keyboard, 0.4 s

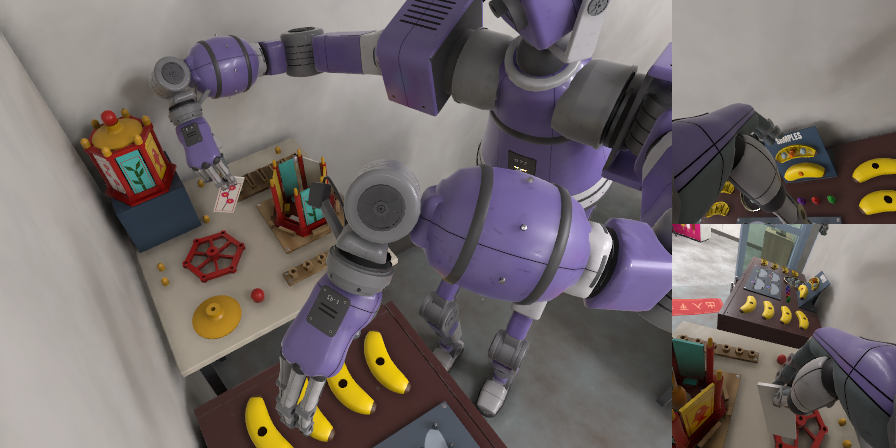R -280 665 730, 22 97 3, 23 -2 -97, 0, tips 15 42 124, 23 54 125, 6 54 125, -10 43 56. L -60 517 240, 0 100 0, 62 0 79, 96, tips 15 12 123, 21 -106 124, 4 -106 125, -13 -107 122. Base. Camera 1632, -6 75 66, 100 8 0

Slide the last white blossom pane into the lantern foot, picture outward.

R> d21 r3 s14 k3 e14 l6
